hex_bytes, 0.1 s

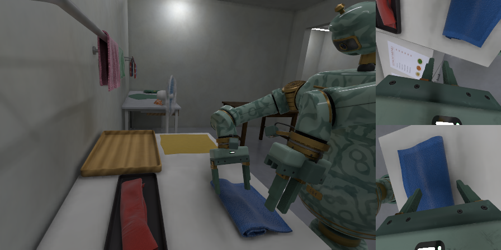R 154 332 531, 14 92 -36, -97 5 -23, 86. L 198 254 350, -28 96 -7, 93 29 22, 22. Base. Camera 386, 1 26 97, 100 -6 0

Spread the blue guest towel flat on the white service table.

7E98078467FA8247FE36B7EA7D27EE8578027FFCC7800800800
